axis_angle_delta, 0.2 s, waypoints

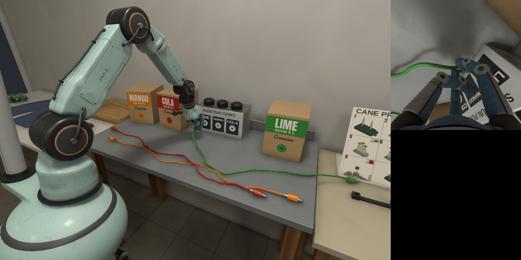R 578 -79 60, 35 -5 -94, 93 -14 35, 18, tips 0 29 102, 13 0 148, -8 3 146. Base. Camera -274 -561 532, 78 45 -44, 49 -87 -2

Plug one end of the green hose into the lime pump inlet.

position: 0.5 -0.2 0.0; rotation: -0.19 -0.01 0.98 0.7; gripper: 0.3; thumb: 0.0 -0.1 0.0; index: -1.6 -0.3 -0.7; middle: 1.3 -0.3 -0.7
base: 0.0 0.0 0.0
